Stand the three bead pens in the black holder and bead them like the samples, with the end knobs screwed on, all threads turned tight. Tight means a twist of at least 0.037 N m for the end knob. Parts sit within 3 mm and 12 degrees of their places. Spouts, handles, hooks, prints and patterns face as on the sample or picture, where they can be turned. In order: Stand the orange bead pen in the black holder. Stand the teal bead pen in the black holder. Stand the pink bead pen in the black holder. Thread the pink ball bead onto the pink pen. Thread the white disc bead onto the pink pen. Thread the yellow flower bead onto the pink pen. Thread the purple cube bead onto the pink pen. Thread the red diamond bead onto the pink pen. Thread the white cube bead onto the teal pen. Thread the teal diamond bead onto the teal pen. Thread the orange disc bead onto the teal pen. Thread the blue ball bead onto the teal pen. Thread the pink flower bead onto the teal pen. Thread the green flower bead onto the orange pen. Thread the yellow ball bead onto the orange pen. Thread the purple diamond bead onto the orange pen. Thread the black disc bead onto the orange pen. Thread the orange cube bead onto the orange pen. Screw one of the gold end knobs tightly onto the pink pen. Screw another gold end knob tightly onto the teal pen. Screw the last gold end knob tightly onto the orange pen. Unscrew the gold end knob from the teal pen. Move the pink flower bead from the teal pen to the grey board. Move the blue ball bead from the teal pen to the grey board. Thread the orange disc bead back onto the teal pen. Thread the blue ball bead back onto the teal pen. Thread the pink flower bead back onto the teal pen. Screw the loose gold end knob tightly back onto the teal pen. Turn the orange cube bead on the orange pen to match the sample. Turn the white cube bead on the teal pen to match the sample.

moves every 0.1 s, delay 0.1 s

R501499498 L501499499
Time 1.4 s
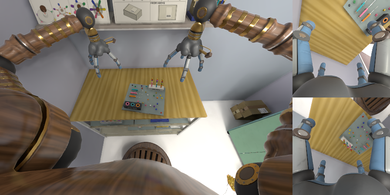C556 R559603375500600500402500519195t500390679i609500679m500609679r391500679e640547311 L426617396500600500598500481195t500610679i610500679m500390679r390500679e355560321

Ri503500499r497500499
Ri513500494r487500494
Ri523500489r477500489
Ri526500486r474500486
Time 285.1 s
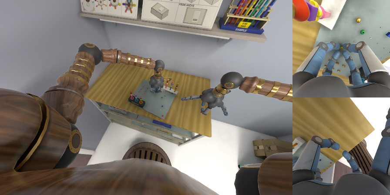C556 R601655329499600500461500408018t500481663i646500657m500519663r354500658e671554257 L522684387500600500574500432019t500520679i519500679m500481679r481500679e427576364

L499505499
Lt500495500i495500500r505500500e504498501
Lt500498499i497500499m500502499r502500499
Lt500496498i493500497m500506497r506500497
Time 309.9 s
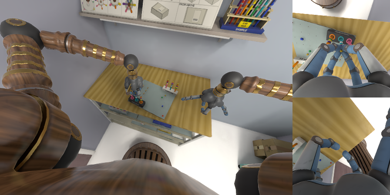C556 R602655329500600500461500408018t500481663i646500657m500519663r354500658e672554258 L480653359499600500407499463008t500514678i513500678m500486678r486500678e384544347

L499499499500546500500e503496501
L500499499500546500500i494502496r507499496
L500499499500547500500e502497501
L499500499500547500500
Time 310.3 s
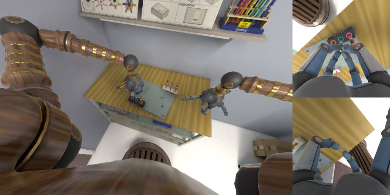C556 R602655329500600500461500408018t500481663i646500657m500519663r354500658e672554258 L480653359500600501406499534008t500514678i514500677m500486678r486500678e384542347

L499500499500546500500e503496501
L499499499500546500500
L499499499500547500500e503498501
L499500499500547500500
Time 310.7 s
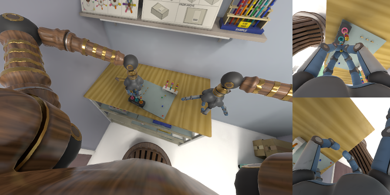C556 R602655329500600500461500408018t500481663i646500657m500519663r354500658e672554258 L480653359500600500452500588008t500514678i514501677m500486678r486500678e385541347

L499500499500546500500e503498501
L499500499500546500500
L499499499500546500500e503498501
L499499499500546500500
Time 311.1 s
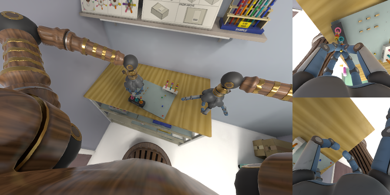C556 R602655329500600500461500408018t500481663i646500657m500519663r354500658e672554258 L480653359500600500522500598008t500514678i514501677m500486678r486500678e385539347

L499499499500547500500i494500497e503499501
L499499500500547500500
L499499500500539500500e502498501
L499499499500520500500
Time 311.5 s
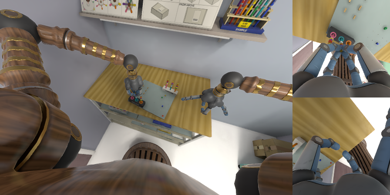C556 R602655329500600500461500408018t500481663i646500657m500519663r354500658e672554258 L480653359500600500579500562008t500514678i514500677m500486678r486500678e386538347

hold
hold
L499500499500500500500
hold
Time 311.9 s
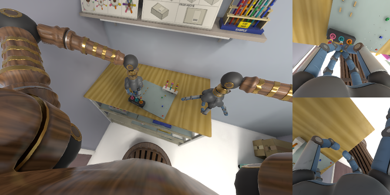C556 R602655329500600500461500408018t500481663i646500657m500519663r354500658e672554258 L480653359500600500581500558008t500514678i514500677m500486678r486500678e386538347

hold
hold
hold
hold
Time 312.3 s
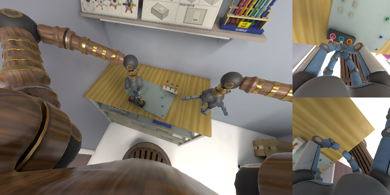C556 R602655329500600500460500408018t500481663i646500657m500519663r354500658e672554258 L480653359500600500581500558008t500514678i514500677m500486678r486500678e386538347

hold
hold
hold
hold
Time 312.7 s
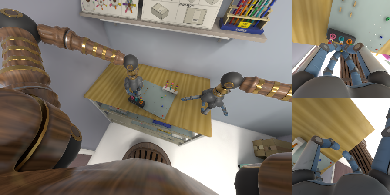C556 R602655329500600500461500408018t500481663i646500657m500519663r354500658e672554258 L480653359500600500581500558008t500514678i514500677m500486678r486500678e386538347

hold
hold
hold
hold
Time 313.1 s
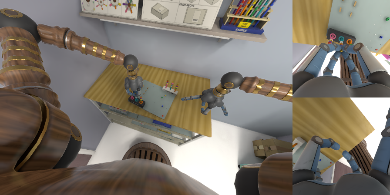C556 R602655329500600500461500408018t500481663i646500657m500519663r354500658e672554258 L480653359500600500581500558008t500514678i514500677m500486678r486500678e386538347

hold
hold
hold
hold
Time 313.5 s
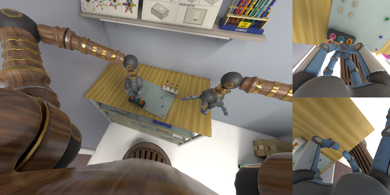C556 R602655329500600500461500408018t500481663i646500657m500519663r354500658e672554258 L480653359500600500581500558008t500514678i514500677m500486678r486500678e386538347

hold
Lt500498499i497500499m500504498r504500498
Lt500499500i499500500m500501500r501500500
Lt500501500i501500500m500499500r499500500
